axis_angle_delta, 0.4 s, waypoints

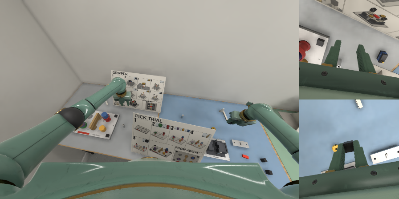R 379 -545 112, 17 -5 -98, -33 -95 -1, 19. L 518 184 118, 0 1 -100, -1 -100 -1, 35. Base. Head 0 53. Camera 97 0 738, 60 0 -80, 0 -100 0

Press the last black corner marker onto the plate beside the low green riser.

right position: -0.6 3.6 6.1; rotation: 0.00 0.00 1.00 27.8; gripper: 0.9
left position: 0.0 0.0 0.0
base: 0.0 0.0 0.0
head: 0.1 0.0
